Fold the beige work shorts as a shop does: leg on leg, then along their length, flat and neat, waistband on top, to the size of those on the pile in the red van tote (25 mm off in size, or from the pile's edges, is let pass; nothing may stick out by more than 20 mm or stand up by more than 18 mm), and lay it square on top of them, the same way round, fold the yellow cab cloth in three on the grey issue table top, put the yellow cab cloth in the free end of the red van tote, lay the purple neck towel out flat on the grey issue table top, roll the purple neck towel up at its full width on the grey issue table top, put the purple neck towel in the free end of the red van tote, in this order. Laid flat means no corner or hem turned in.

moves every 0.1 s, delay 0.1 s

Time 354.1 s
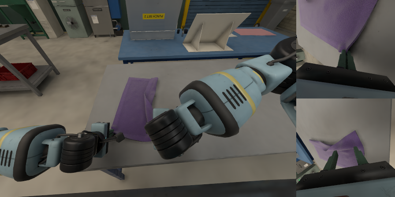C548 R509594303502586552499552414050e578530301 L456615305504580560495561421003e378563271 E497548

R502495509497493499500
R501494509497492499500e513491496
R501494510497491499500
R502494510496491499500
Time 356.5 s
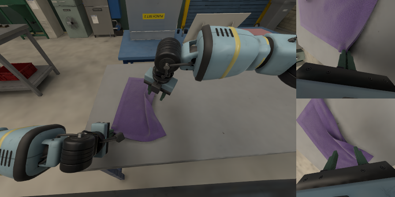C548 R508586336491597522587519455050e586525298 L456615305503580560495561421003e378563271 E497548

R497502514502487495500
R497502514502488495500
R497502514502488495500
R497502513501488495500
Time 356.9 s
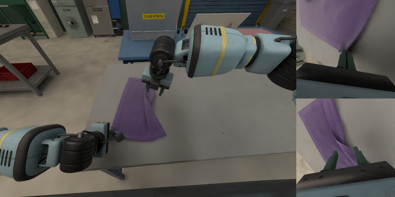C548 R507587342494597523595513473050e582526300 L456615305503580560495561421003e378563271 E497548

R497502512501489495500
R497502511501490496500
R497503511502491496500
R497503510501491496500
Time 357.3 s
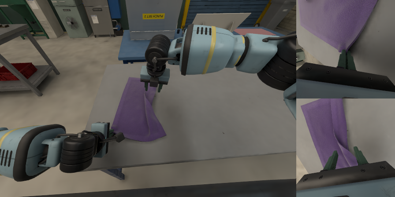C548 R506588347496597523599506489050e577527301 L456615305504580560495561421003e378563271 E497548

R498503509501492497500
R498502508501493497500
R498502507501494498500
R498502506501495498500
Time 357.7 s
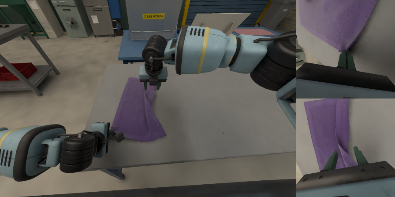C548 R504589350499597524600501500050e574528302 L456615305503580560495561421003e378563271 E497548

hold
R500500501
R500499501500500500500
hold
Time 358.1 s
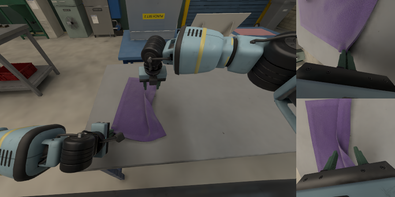C548 R504589352499597525600500504050e572528302 L456615305504580560495561421003e378563271 E497548

R500500500
R499501500500500500488
R496505504498500500500
R491510507496500500500
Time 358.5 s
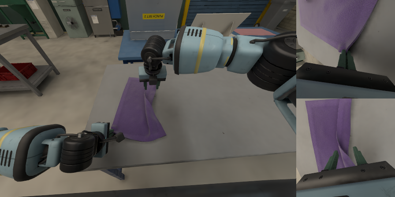C548 R504590352499597524600500504040e572528302 L456615305504580560495561421003e378563271 E497548

R488514509495500500500
R487517511494500499500
R487520512493500499500
R488523511492500500500
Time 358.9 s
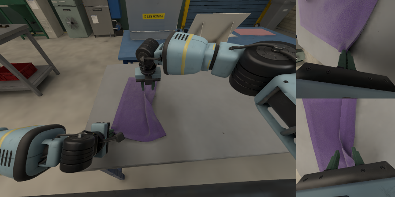C548 R499596356500599516600500504038e564533303 L456615305503580560495560420003e378563271 E497548

R490524511492500500500
R492524510493500499500
R494524508494500499500
R497524505495500500500
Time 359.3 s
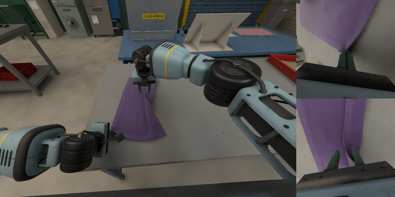C548 R495606360500600504600500504038e549542303 L456615305503580560495560420003e378563271 E497548

R499523503497500500500
R500520501
R500511500
hold
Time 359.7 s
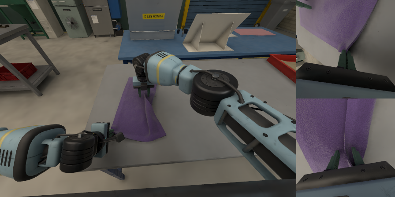C548 R495616361500600500600500504038e541549300 L456615305504580560495560420003e378563271 E497548

hold
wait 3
R500501501
hold
hold
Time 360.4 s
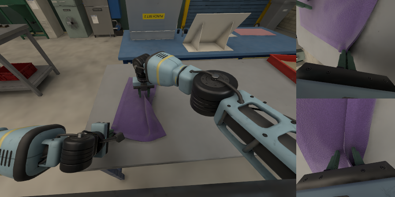C548 R495616361500600500600500504038e541549300 L456615305504580560495561421003e378563271 E497548

R501501500500500500497
hold
R502501500500500500497
R502500500
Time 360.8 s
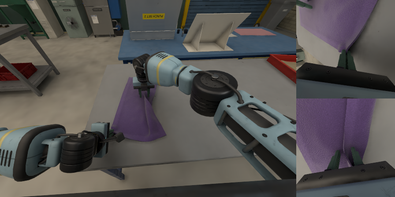C548 R495616361500600500600500504035e541549300 L456615305504580560495561421003e378563271 E497548

R502500501500500500497
R502501501
R502501500500500501497
R502501500
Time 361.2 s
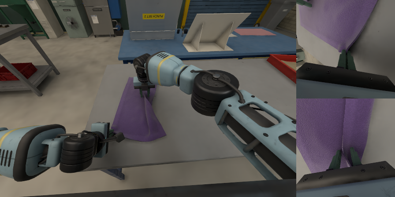C548 R496616362500600500600500504029e542549301 L456615305504580560495561421003e378563271 E497548

R502501500500500500497
R502501500
R502500500499500500497
R502501500
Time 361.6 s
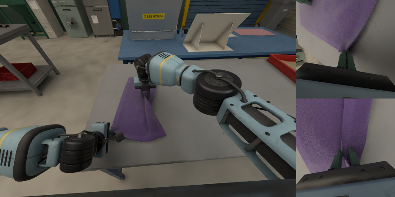C548 R497616361500600500600500504023e543549301 L456615305503580560496561421003e378563271 E497548

R502501500500500500497
hold
R502500500500500500497
R502501500
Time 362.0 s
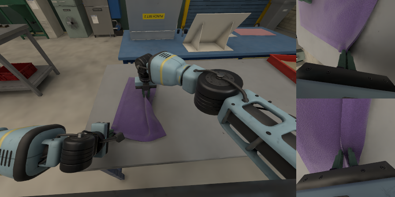C548 R497616361500600500600500504017e544549301 L456615305504580560495561421003e378563271 E497548

R502501501500500500497
R503501501
R503501500500500500497
hold
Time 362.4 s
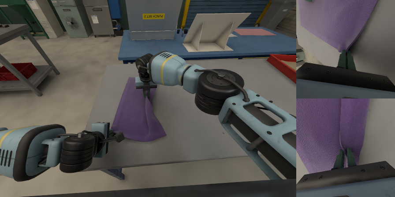C548 R498616362500600500600500504011e545549302 L456615305504580560496561421003e378563271 E497548

R500501500500500500497
hold
hold
R500494500500500502500
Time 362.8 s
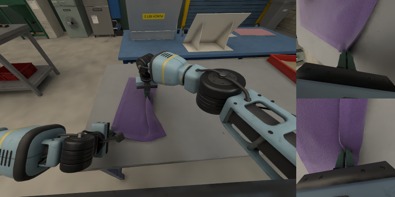C548 R499616362500600500600500504005e546549302 L456615305504580560495561421003e378563271 E497548

R501486500500500504500
R504480501499500506507
R506479501499500507500
R509479501499500509500
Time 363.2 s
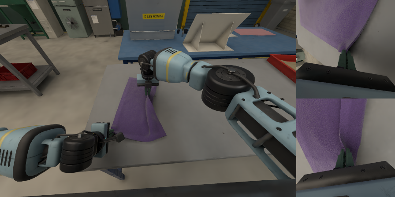C548 R499611362495600500600505504004e551546303 L456615305504580560495561421003e378563271 E497548

R512481501499500512500
R517484502499500513500
R520487502499500514500
R521494502499500515500
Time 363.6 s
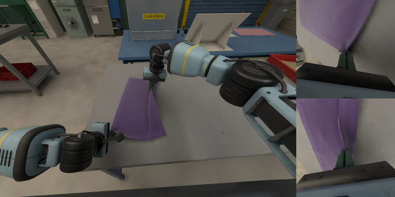C548 R505602362479598499598521504004e565543303 L456615305504580560495561421003e378563271 E497548

R522500502499500515500
R521505502499500514500
R519507502499500513500
R516510502499500512500
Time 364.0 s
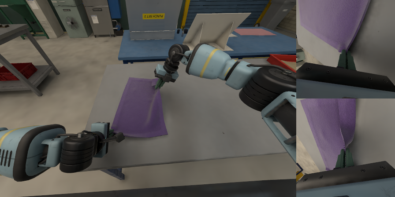C548 R514601363459591499591541503004e581548301 L456615305504580560495561421003e378563271 E497548

R514512502499500510500
R512513501499500507500
R509511501500500506500
R504506501
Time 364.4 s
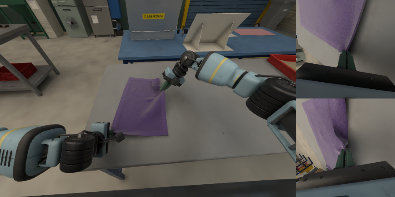C548 R520606364446584498584554503004e588554298 L456615305504580560495560421003e378563271 E497548

hold
hold
hold
hold
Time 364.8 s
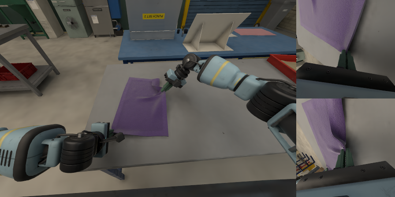C548 R522608364444582498582557503004e589556297 L456615305504580560495561421003e378563271 E497548

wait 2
R501504500500500502500
R503508501500500504500
R504512502499500506500
R504513502499500507500
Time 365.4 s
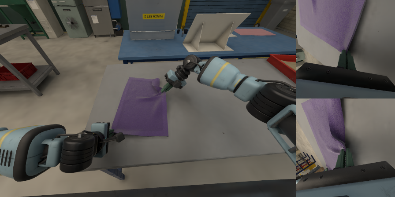C548 R522609364441581498581559503004e590558297 L456615305504580560495561421003e378563271 E497548

R504512500500500506500
R504509500500500505500
R502506500
hold
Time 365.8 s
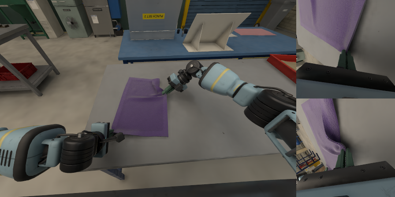C548 R524614364434575498575566503004e590563295 L456615305504580560495561421003e378563271 E497548

hold
hold
hold
R497496500500500500520e500494501
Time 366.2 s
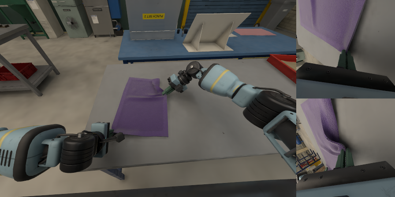C548 R524615365434575497575566503004e590563295 L456615305504580560495561421003e378563271 E497548

R494493500
R495495500
R499499499
R509498500
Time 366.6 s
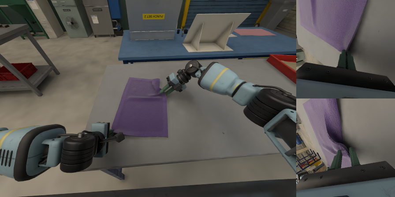C548 R522613365434575497575566503024e589561296 L456615305504580560496561421003e378563271 E497548

R518494502500500499500
R520487504502502495500
R516479505505504490500
R506469507507504486500
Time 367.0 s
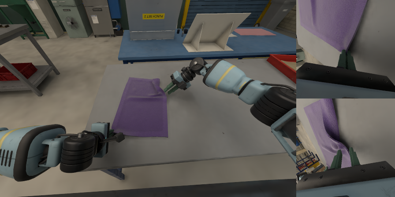C548 R529609365438578500578562503024e593559295 L456615305503580560495560420003e378563271 E497548

R498465509508504486500
R496476507506503491500
R498492503502501496500
hold
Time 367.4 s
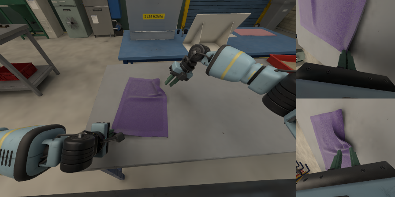C548 R529598368452587510588548503024e595549296 L456615305504580560496561421003e378563271 E497548

hold
R497499501502501498520
R494498502504501496500
R491498504505501493500
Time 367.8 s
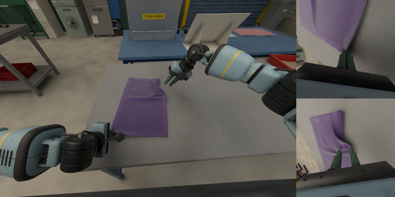C548 R528598369454588512589546504032e594548297 L456615305503580560495560420003e378563271 E497548

R490499505506502491500
R488497506508502490500
R488497506508502490500
R488497506508502490500
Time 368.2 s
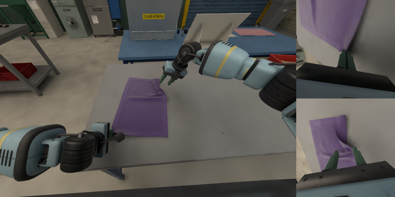C548 R524597371467592522594533505044e591544298 L456615305503580560495560421003e378563271 E497548

R488497506508503489500
R488496506508502490500
R489497505507502491500
R492498504506502492500
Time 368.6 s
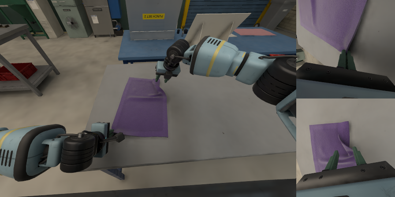C548 R518595374481593533598518505044e584540301 L456615305503580560496560421003e378563271 E497548

R493498504505501494500
R496498503503501497500
hold
hold
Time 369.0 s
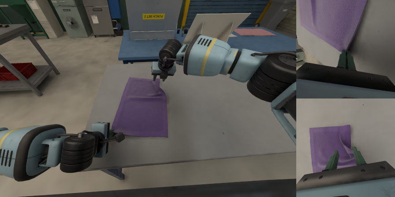C548 R516595375489592539599510503044e579537302 L456615305504580560495561421003e378563271 E497548

hold
R498502503501500499496
R495505508502500498500
R493509512502500497500
R492511515503500497500
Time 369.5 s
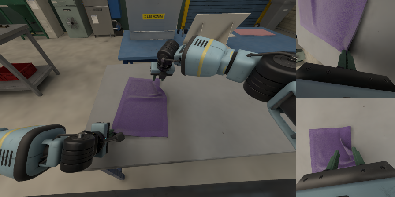C548 R515596377491591540600508504040e577538302 L456615305503580560495561421003e378563271 E497548

R492514517504500496500
R492516518505500496500
R493518520505500497500
R494519521504500497500
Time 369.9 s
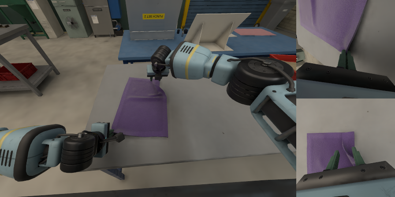C548 R512602385496589545600503504040e567542303 L456615305503580560495560420003e378563271 E497548

R495521519
R495521516501500499500
R497520510
R498518504501500500500
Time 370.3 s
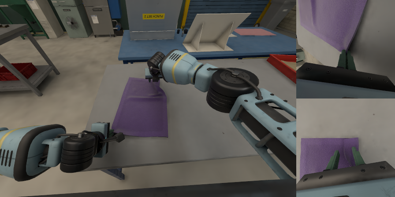C548 R510612392498588547600500504040e554549303 L456615305503580560495560420003e378563271 E497548

R500510501
R500503500
hold
hold
R501501498500500500497
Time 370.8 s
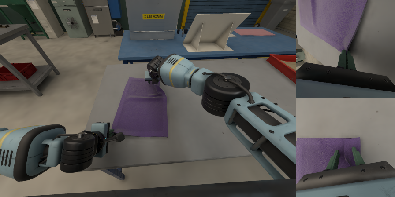C548 R510615393498588548600500504040e551552302 L456615305504580560495561421003e378563271 E497548

R501502497
R501501497500500500497
R501501498500500500497
R501501499500500500497
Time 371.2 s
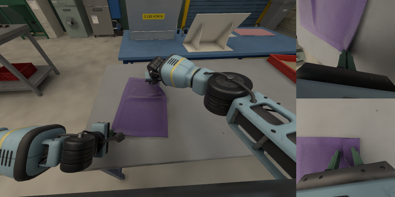C548 R510615392498588548600500504035e553552302 L456615305504580560495561421003e378563271 E497548

R501501500499500500497
R501501499499500500497
R501501499500500500497
R501500500500500500497
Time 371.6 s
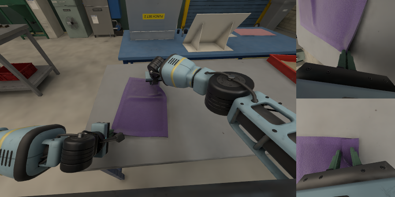C548 R510615391498588548600500504029e554551303 L456615305504580560496561421003e378564271 E497548

R501501500500500501497
R502501500500500501497
R502501500500500500497
R502501501500500500497
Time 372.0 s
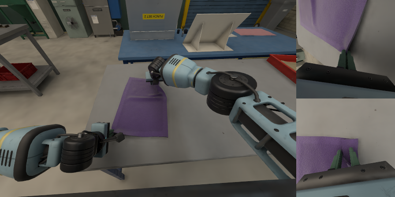C548 R511615391498588548600500504023e555551303 L456615305504580560495561421003e378564271 E497548

R503501501500500500497
R503501501500500500497
R503501501500500500497
R503501501499500500497
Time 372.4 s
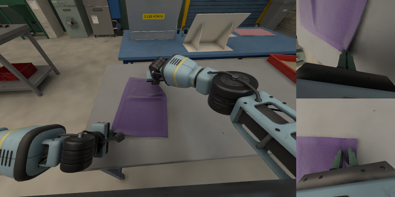C548 R512615391498588548600500504018e556551303 L456615305504580560495561421003e378564271 E497548

R503501501499500500497
R503501501500500500497
R504501501500500500497
R503501501500500500497
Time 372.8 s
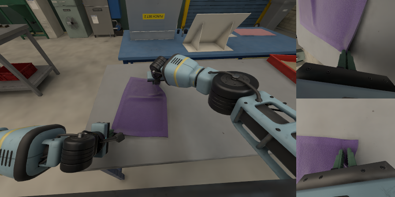C548 R513615392498588548600500504012e556551303 L456615305504580560496561421003e378564271 E497548

hold
R500501500500500500497
hold
hold
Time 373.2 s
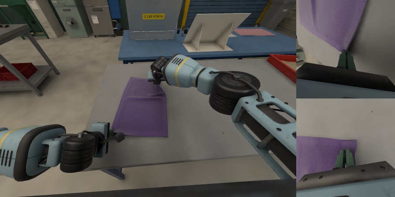C548 R514615392498588548600500504006e557551303 L456615305504580560495561421003e378564271 E497548

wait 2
R501494500500500502500
R502488501500500504500
R504483502500500506500
R505483502499500508500
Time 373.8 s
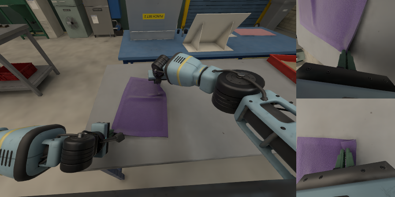C548 R514613392495588548600503504005e560550303 L456615305504580560495561421003e378563271 E497548

R509485503499500511500
R511488504499500513500
R513492504499500515500
R515495505499500516500
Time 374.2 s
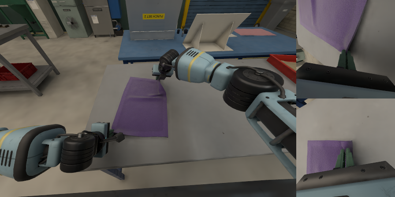C548 R518606393482586547598518504005e569548303 L456615305504580560495561421003e378563271 E497548

R515501506499500515497
R514506506499500514500
R512509505499500513500
R511511505500500512500
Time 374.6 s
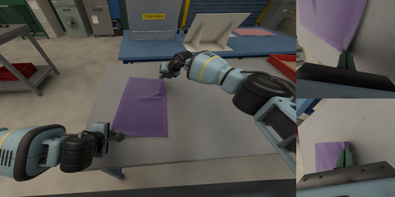C548 R524606395464581546592539503003e578553301 L456615305504580560496561421003e378563271 E497548

R508512504500500509500
R505511502500500506500
R502506501500500503507
hold
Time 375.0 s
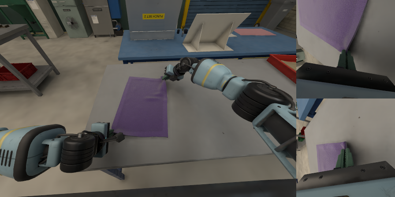C548 R527611397453575546586552503003e580559300 L456615305503580560495560420003e378563271 E497548

hold
hold
hold
hold
R501503501500500503500
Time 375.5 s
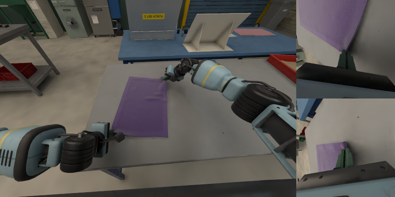C548 R528612397452575546585552503004e580559299 L456615305504580560495561421003e378563271 E497548

R504505502499500506500
R506507503499500508500
R505505503500500507500
R503504502500500504500
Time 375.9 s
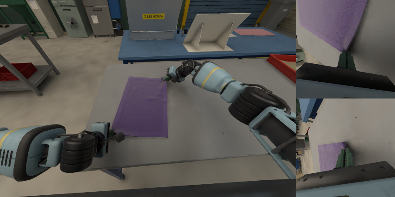C548 R529614398446571546580559503004e579562299 L456615305504580560495560421003e378563271 E497548

R501501501
hold
hold
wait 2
R497497500500500500516 L500497503500500500517
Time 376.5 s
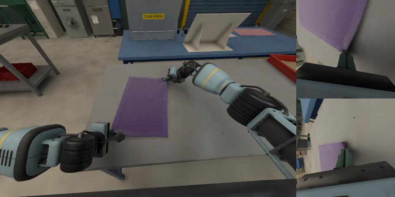C548 R530614398444570546579561503004e578563299 L456615305504580560495561421003e378563271 E497548

R495495500 L500495505
R496496500 L500496505
R500498500 L500498501
R509498498 L500496492497501500500
